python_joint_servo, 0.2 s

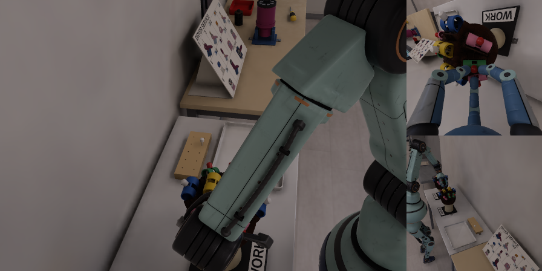R joints -36 14 126 -44 65 8, 330 62 248, 11 -65 -76, 56 67 -49, 18, tips 0 -17 146, 15 9 146, -14 8 146. Torso joints 307. Base. Camera 223 491 867, 21 -73 -65, -97 -23 -5
arm.servo_j([-0.632, 0.251, 2.195, -0.762, 1.140, 0.147])
arm.gripper.move(0.018)
arm.move_thumb(0.000, -0.017, 0.146)
arm.move_index(0.015, 0.009, 0.146)
arm.move_middle(-0.014, 0.008, 0.146)
torso.move(0.307)
base.move(0.000, 0.000, 0.000)

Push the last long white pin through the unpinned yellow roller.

arm.servo_j([-0.646, 0.222, 2.170, -0.736, 1.184, 0.119])
arm.gripper.move(0.021)
arm.move_thumb(0.000, -0.018, 0.146)
arm.move_index(0.016, 0.009, 0.146)
arm.move_middle(-0.015, 0.009, 0.146)
